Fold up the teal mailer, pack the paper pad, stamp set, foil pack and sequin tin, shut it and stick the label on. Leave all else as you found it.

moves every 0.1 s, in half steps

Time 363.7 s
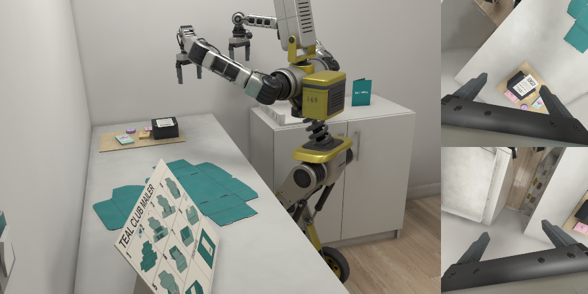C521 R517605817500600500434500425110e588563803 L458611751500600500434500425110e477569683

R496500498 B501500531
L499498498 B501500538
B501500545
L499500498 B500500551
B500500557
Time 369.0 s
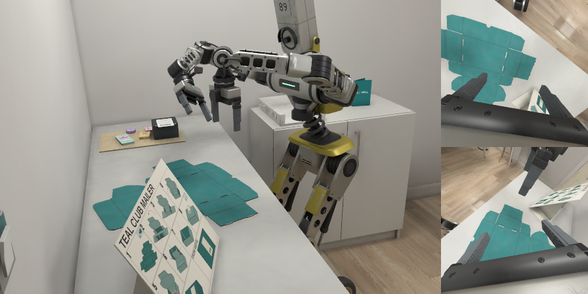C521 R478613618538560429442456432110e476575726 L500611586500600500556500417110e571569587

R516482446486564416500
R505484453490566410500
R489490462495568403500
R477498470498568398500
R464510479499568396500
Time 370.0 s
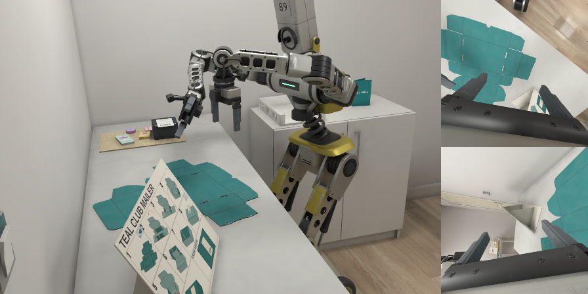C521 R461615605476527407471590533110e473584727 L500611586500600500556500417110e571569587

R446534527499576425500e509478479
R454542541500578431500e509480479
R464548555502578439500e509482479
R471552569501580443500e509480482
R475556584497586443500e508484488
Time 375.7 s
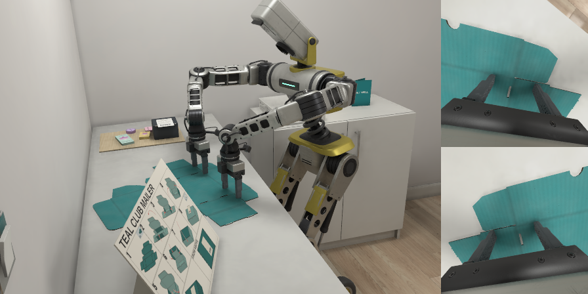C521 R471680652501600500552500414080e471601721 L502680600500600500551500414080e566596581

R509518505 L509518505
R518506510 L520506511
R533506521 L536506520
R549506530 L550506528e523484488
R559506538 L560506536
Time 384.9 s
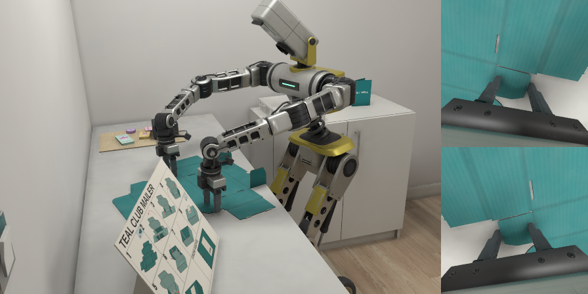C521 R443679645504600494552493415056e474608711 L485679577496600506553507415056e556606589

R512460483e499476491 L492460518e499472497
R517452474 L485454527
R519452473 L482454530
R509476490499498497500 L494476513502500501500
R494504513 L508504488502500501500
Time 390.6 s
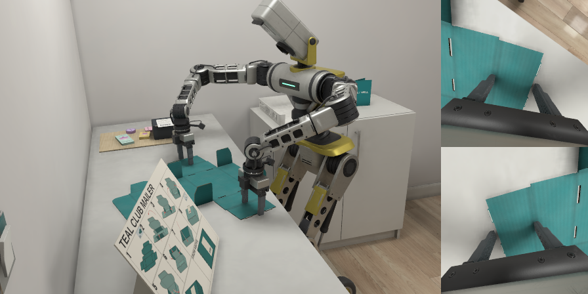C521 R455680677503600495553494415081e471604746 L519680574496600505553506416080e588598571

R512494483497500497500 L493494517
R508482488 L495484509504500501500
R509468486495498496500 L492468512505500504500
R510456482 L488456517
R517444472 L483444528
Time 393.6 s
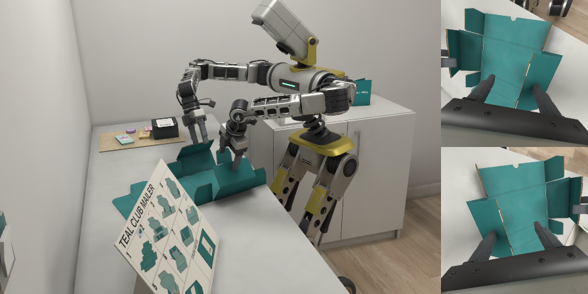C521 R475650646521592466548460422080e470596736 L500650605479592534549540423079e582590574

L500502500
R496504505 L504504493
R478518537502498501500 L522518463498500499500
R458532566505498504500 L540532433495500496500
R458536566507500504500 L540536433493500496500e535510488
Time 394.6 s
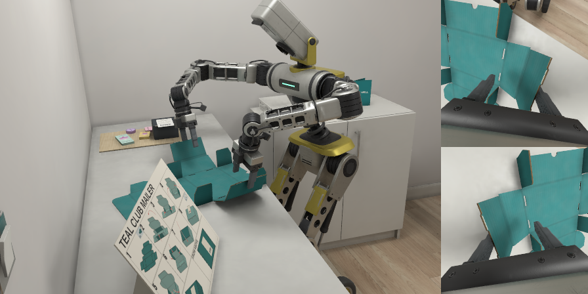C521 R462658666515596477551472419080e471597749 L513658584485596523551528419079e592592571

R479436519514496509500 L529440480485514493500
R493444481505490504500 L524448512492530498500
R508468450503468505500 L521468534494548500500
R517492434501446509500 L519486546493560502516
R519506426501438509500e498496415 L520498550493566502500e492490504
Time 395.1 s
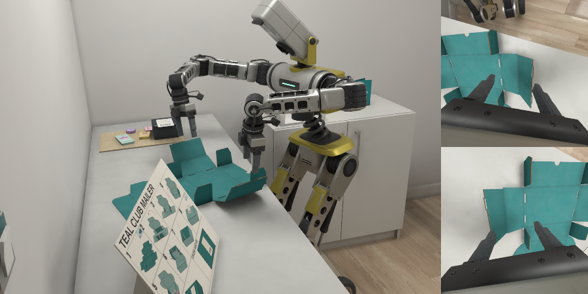C521 R461647660512598486571482431080e471592738 L520647588494598517521518404084e595587571

R520508424501436509500e503496413 L518502554494566500500
R519506426501436509500 L518502554492566499500
R519506426501436511530 L519502552493566502500
R519506426501436511500 L519504552493566502500
R521506427501436509500 L517510552493566502500
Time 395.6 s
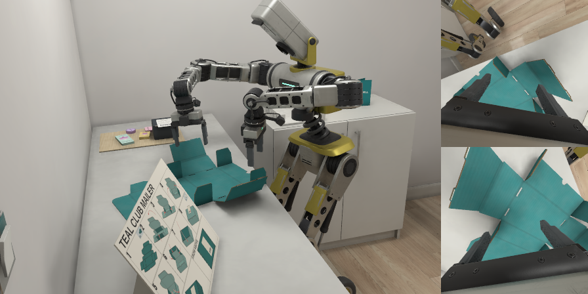C521 R466648640509599494598490484110e473593714 L525647602501599511459511409095e592586572

R521508429501436509500 L514520549494566500500e475500507
R519512428501436511500 L509532543494564500500e470502507
R519524435501436511500 L504548539494556500500
R518544443501440509500 L500560534496546501500
R516570457500456506500e529532448 L500542521497526501500
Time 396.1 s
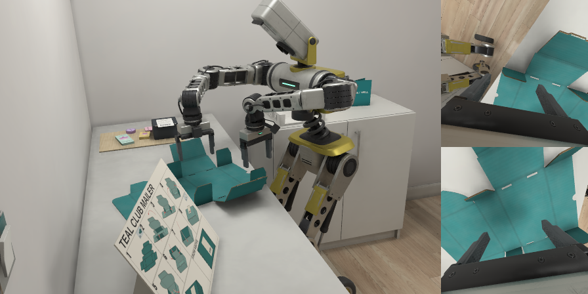C521 R472654622503600500590498543110e483597693 L527658614505600503417506444095e583588574

R514594471501474504500
R510608482499488504500
R506608489
R501580496
R503548499
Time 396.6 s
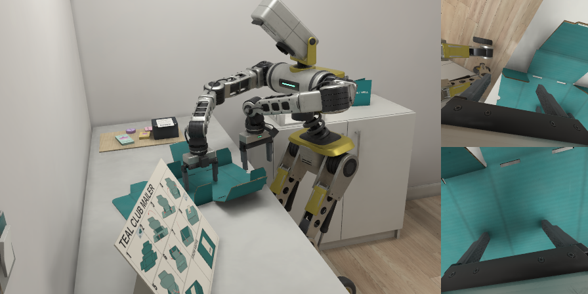C521 R474680617500600500584499554110e488611686 L527660614505600502415505447095e583589574

R500520500
L498502499
hold
hold
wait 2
L497500497
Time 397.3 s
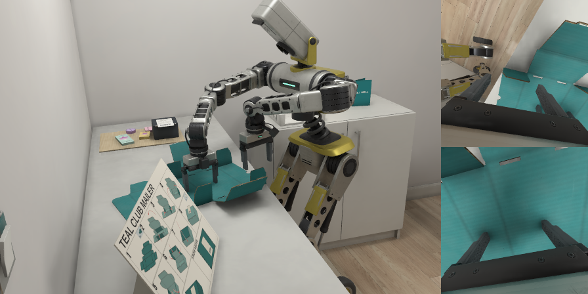C521 R474680617500600500585500553110e489611686 L527659615504600502416505447095e583589574

hold
hold
hold
L496524499
L497550497
L497570497e487528500
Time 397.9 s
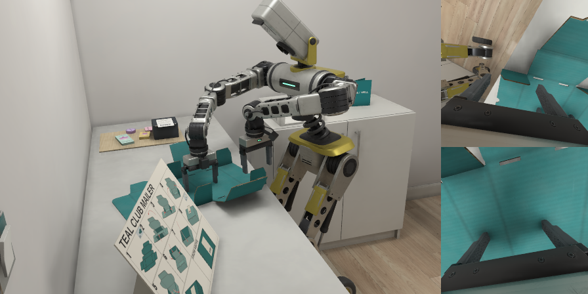C521 R474680617500600500585500553110e489611686 L526664614504600502416505447095e582592574

L495576496503500499500e487530500
L490552493504500493500
L486518491508500488492
L486498491512500483500
L486492491513500479496
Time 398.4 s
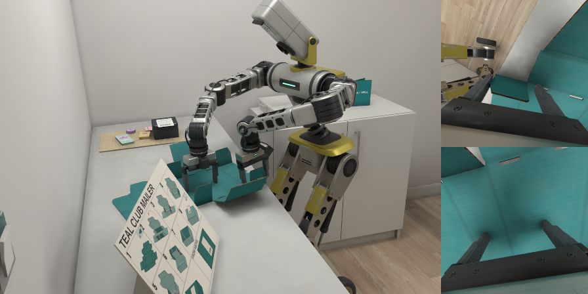C521 R474680617500600500585500553110e489611686 L525675613513599509416516447088e577597575

L484490491515500473500
L483488488517500472495
L479488487517500472500
L475488486514500477500
L468478481502500501500
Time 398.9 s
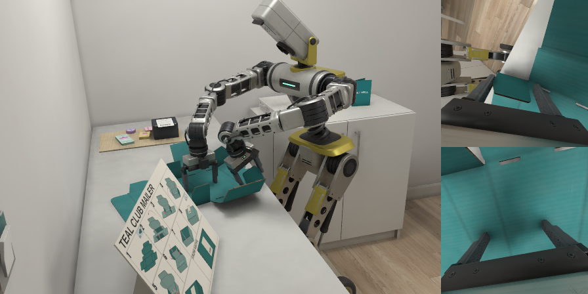C521 R474680617500600500585500553110e489611686 L521671611538589523424545453081e567602580

L463470478489498522500e505468497
L465474478483498526500
L472482483484500522500
L476486484487500521500
L476488488487498521500
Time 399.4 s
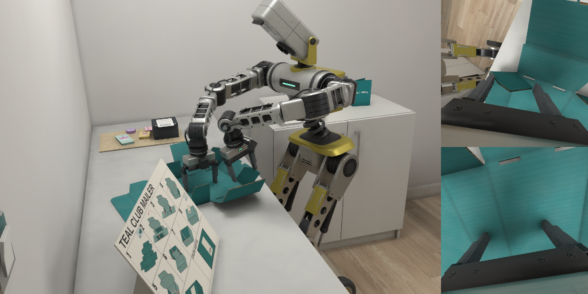C521 R474680617500600500585500553110e489611686 L515665607522597513418525449080e569595579

L489492515483500526500
L502496547478500535460
L515504570474500542460
L521512584472500548500
L525524592481500538500e472480521
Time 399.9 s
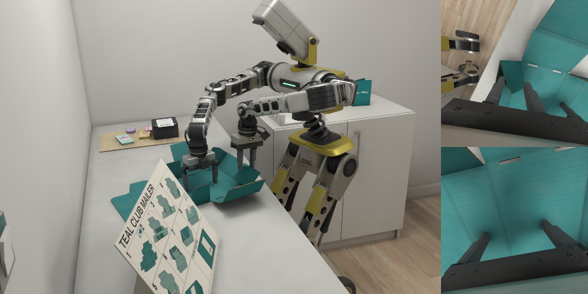C521 R474680617500600500585500553110e489611686 L517665620490599491416487447040e573589578

L526528595491500522500e450496530
L517554577497500510500e441528534
L502576553e443548532
L483548520
L471502491
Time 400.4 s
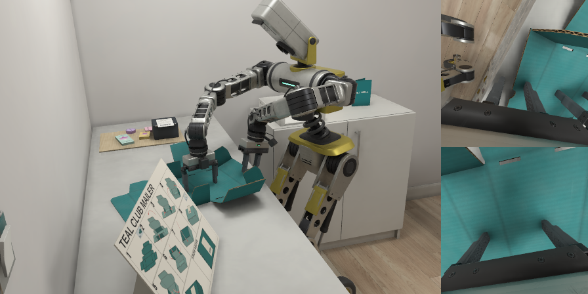C521 R474680617500600500585500553110e489611686 L519678637480597487418476448040e560594586

L467470479
L467456479
L460454475501500498500
L453464470504500495500
L453482468507500485500
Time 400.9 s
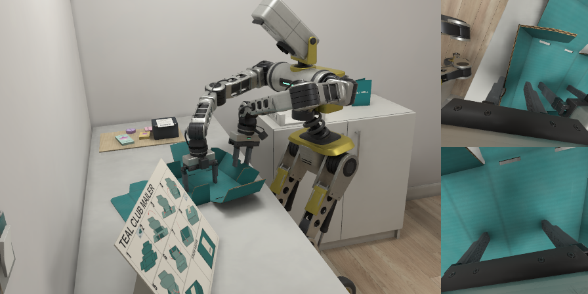C521 R474680617500600500585500553110e489611686 L510668632482598489417480448041e562590585

L455500469511500480500
L467522477513500479500
L481540486513498479495
L497534497509498486500
L509520505503500497478
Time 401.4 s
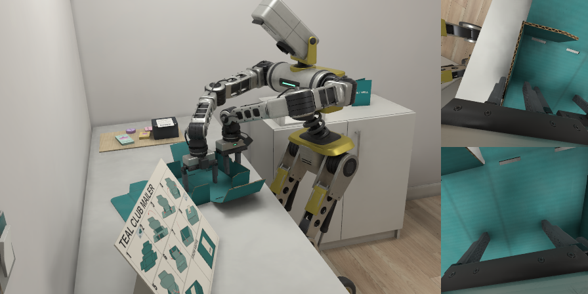C521 R474680617500600500585500553110e489611686 L504672628500600500415500447036e559596587

L511510506
L508504502500500500486
hold
R503514503500500500486
R501484503
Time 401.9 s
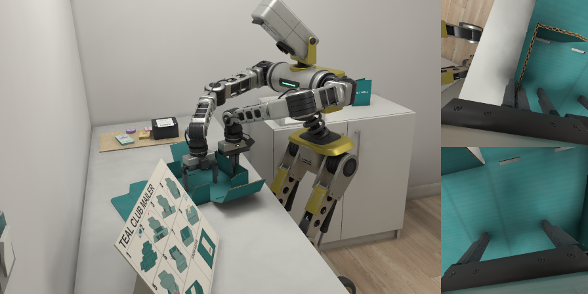C521 R474680617500600500585500553110e489611686 L505673629499600500414499448002e559596586

R491452508499500502500 L503504499
R451442522498500506500e476460524 L503510499
R414462540499500504500 L502518501e494504504
R396492555497500503500 L502520501
R405514560497500503500
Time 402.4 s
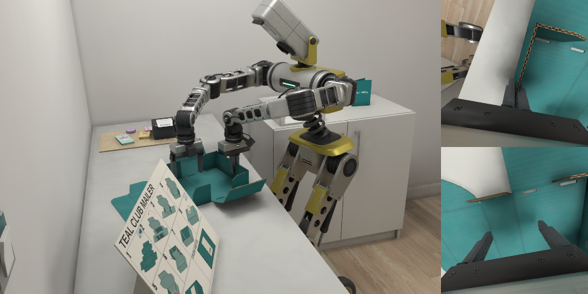C521 R459671625497600498584504553096e482605694 L506673629499600500415499448002e559595586

R444516539
R482506511
hold
hold
R498502499
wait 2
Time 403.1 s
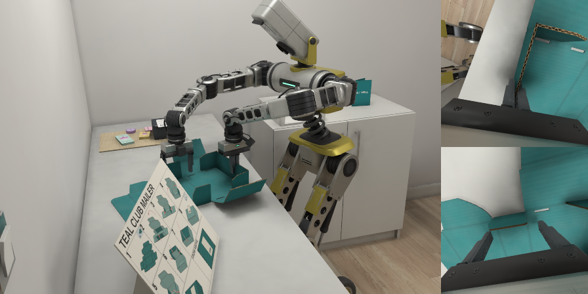C521 R452673630496600498584505553096e480606697 L506673629499600500415499448002e559595586

R496504499
hold
hold
hold
R483510520500502500500
R471516539500504500500
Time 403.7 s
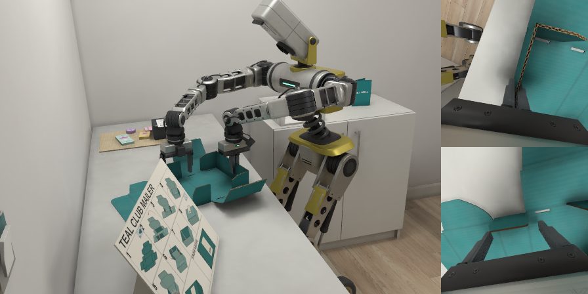C521 R450674631496600498585505553096e480607698 L506673629499600500415499448002e559595586

R485514535497502503500
R508506520495500509494
R515498511490500518500e478476550
R516494509486500525493e479470552
R516494509483500528500e484472551
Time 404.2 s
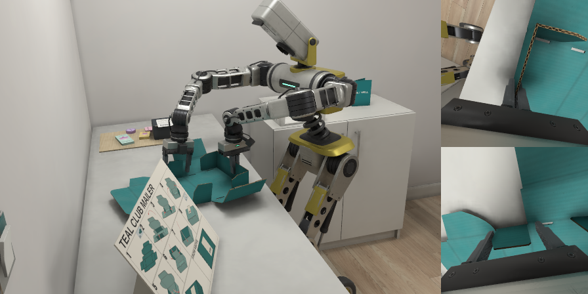C521 R449674637481598489584521551085e474603712 L506673629499600500414500449002e559596586

R521494507483500528495
R522494509485500527500
R526494510488498519500
R532488517501498498500
R538480519514500477500
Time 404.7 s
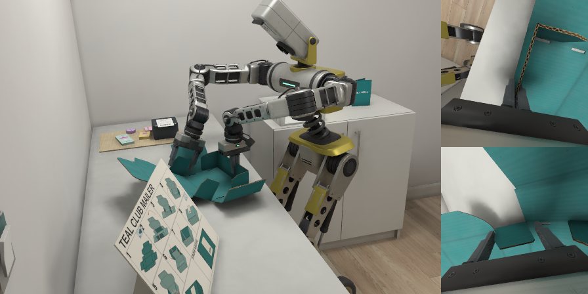C521 R454669640462590477577544546081e471598720 L506673629500600500414500449002e559595586

R536484518518500470500
R531490516515498473500
R527492513514498477500
R525494514514498477500
R529492515517500472500
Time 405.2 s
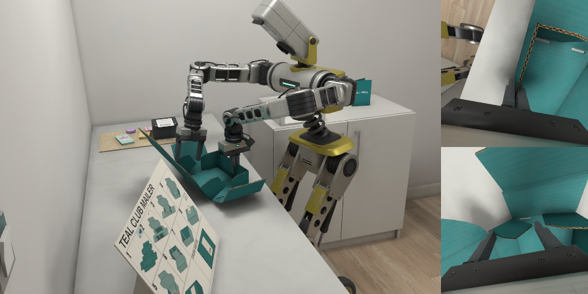C521 R461664643482598488583522551080e472595720 L506673629500600500414500449002e559595586

R534490519520500469500
R536494520517500474500e503494490
R534500519510500482500
R530506518506498489500
R525512514504500493497
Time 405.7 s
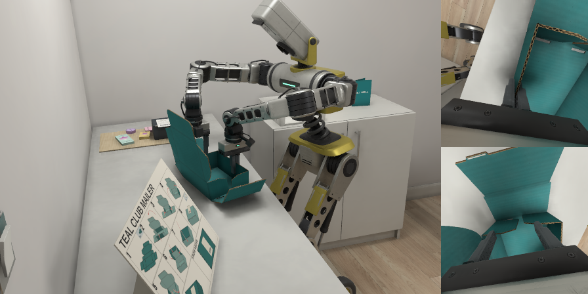C521 R469662648499600499585501552080e472594720 L506673629500600500414500449002e559596586

R518516510503500497500
R510520507503500499491
R505522504
R499526502503500497496
hold
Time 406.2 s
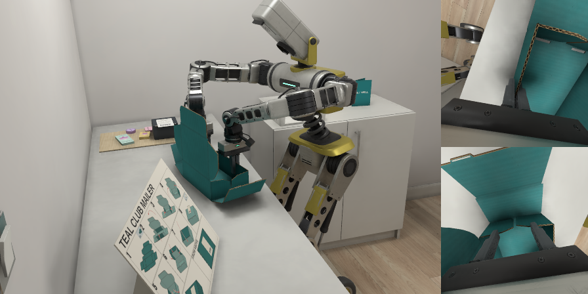C521 R472663650500600500586500552065e472595721 L506673629500600501414500449002e559596586

hold
hold
L496502499500500500500
hold
hold
hold
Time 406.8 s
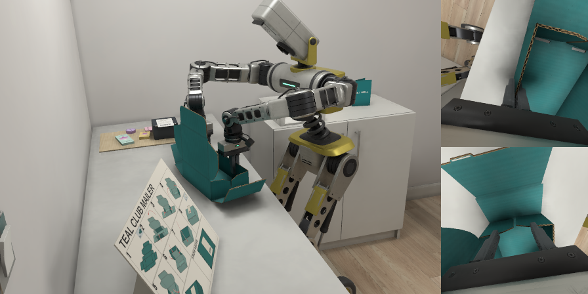C521 R472663650500600500586500552065e472595721 L506673629500600501414501449002e559596586

L496502499500498500523
hold
L498502499
hold
L499494497497498501500
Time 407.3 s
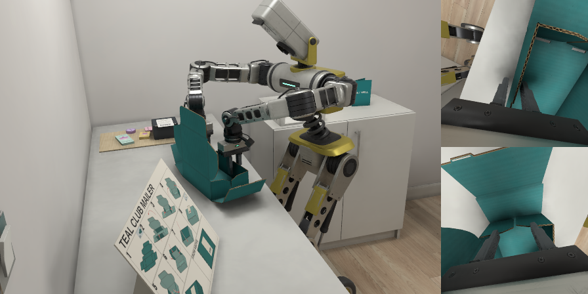C521 R472663650500600500585500552065e472595721 L506673629500600501414501449025e559596586

L501472498497496501500
R497524501501500498507 L505446491500492500500
R497522501 L510422474503484503500
R499522504 L520418452504472506511e564456464
L531434430507454511500e586468454
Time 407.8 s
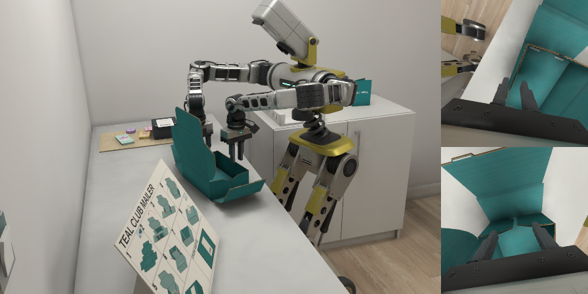C521 R472662650500600499585501552072e471595721 L509657624497600501422498438030e568588582

L537452417510442514500e604484449
L541458412510438516500e613488456
L537466409510438516500
L532478405510438516500
L528492400510440514500
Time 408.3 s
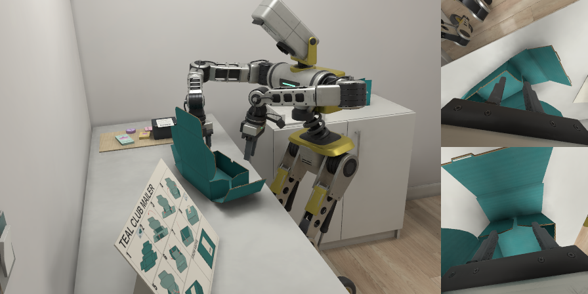C521 R472662650500600499585501552072e471595721 L519646600479598504469497405036e597586571

L525504397510440514500
L523512396510438516500e573522496
L520516397510438516500e565520500
L513522401510438516500e550522501
L498540407510438516500e527520500
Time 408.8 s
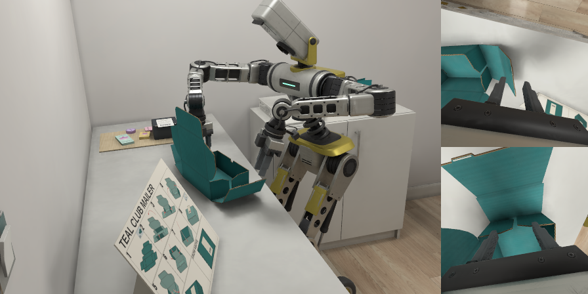C521 R472662650500600499585501552072e471595721 L526649572465593497527507404036e617593570

L485562424506448513500e499520497
L481590454504470508500
L485598482501490503500
L490572497
L492540504
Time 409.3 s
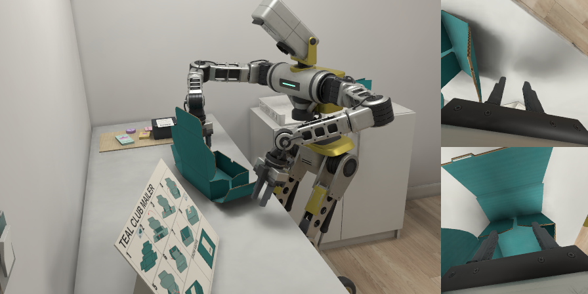C521 R472662650500600499585501552072e471595721 L523669561460591490550512414036e614599569

L497518503
hold
hold
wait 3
L497502501
hold
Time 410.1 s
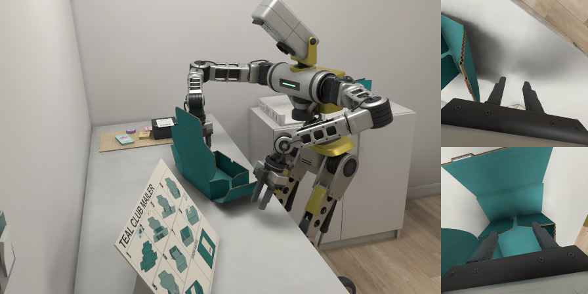C521 R472662650500600499585501552072e471595721 L523671561460591490549512414036e613600569

hold
hold
L488492519506500502500
L478482537511500506504
L475476545512500508500
L473476544514498509508
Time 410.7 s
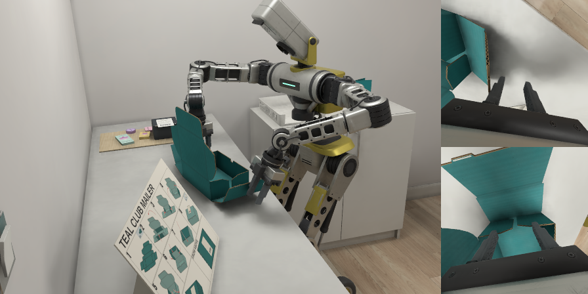C521 R472662650500600499585501552072e471595721 L519668568457590496549519415040e612600569

L472474550520500511500e494494500
L468472553525500512508e494494500
L469462551529500515500
L470458549530500518512
R499522502 L466480552532500519500
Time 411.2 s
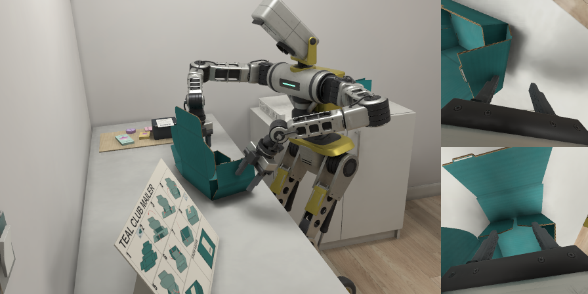C521 R471662650500600499585501552072e471595721 L512658582445582516545544423064e612599569

L465508556532500519514
L467528552531500516500
L469534551525502514500
L468524555506502502500e458498499
L467510557485500489490
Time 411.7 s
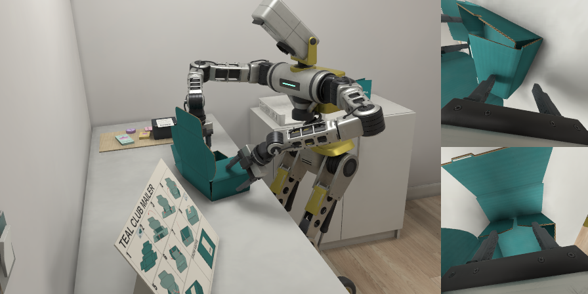C521 R472662650500600499585501552072e471595721 L503663596436570532538565435078e606604569

L475504545473500485500
L485510527473500485489
L489514515473500485500
L491516508474500483500
L496520501470500482497
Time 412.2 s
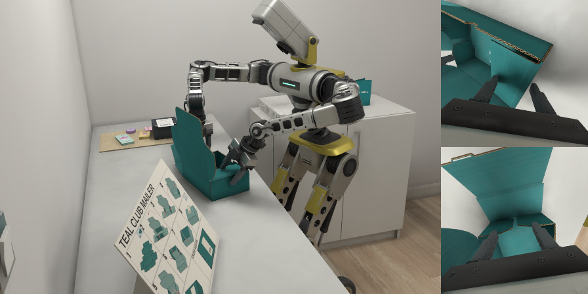C521 R472662650500600499585501552072e471595721 L499665604447583514546542422067e591596571

L499522497468500481491e446474518
L499522496468500481500
L500524494468500481492
L500518494473500485500
L499514496479500487496
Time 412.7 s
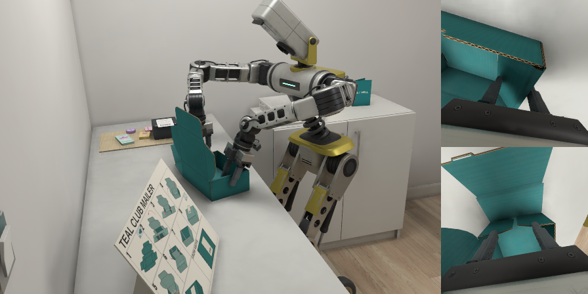C521 R472662650500600499585501552072e471595721 L499670603461591489550511414050e577591576

L502512494483500488500
L501514496484500491497
L502522492486500491500
L503530490492500493489
L503532490503500499500
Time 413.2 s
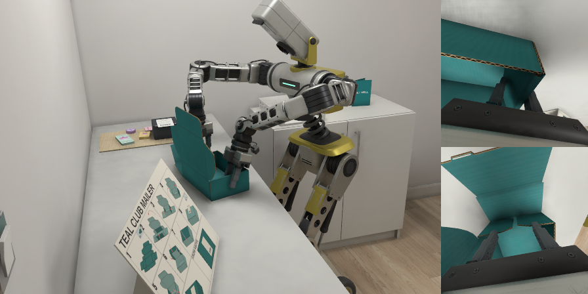C521 R471662650500600499585501552072e471595721 L500673601468592476550495414032e571591579

L502528492509500505490
L502518492507500504467
L502516492
L502516492e497500501
L501512496e500500500
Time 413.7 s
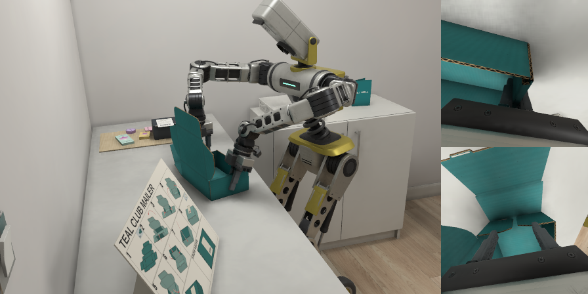C521 R471662650500600499586501552072e472595721 L501675600466592480550500414008e574593577

L502508492e505498497
L502506492e505496497
L503502490501500498500
L503500490
hold
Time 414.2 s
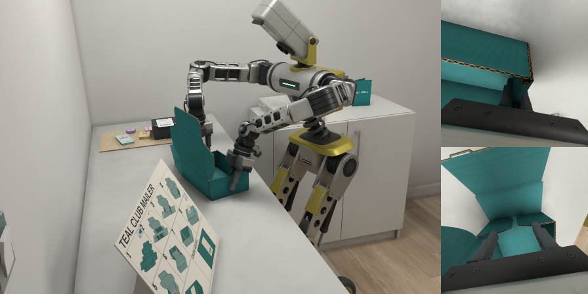C521 R471662650500600499586501552072e472595721 L501675599466592480550500413008e574592577

hold
L502512494501500498509
L501524496
L501532496
L503536497
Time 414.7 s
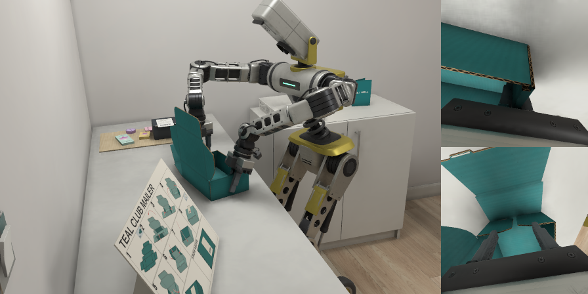C521 R472662650500600499586501552072e472595721 L501677599466592480550500413009e574593577

L503536497
L501534496
L501532496500500500509
L501530496500500500500
hold
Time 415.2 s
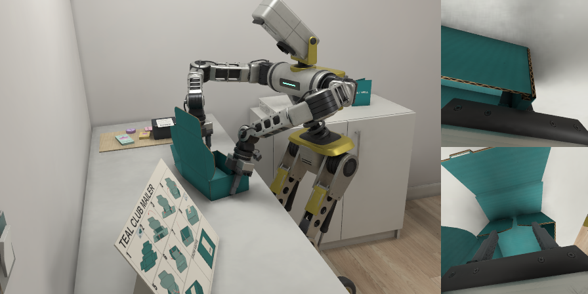C521 R472662650500600499586501552071e472595721 L501679599467592481550500413009e574595577

hold
hold
hold
R499492508503502499465 L499516497497500501490
R501462517501508498500 L498506499
R495442530492530499500 L498504499
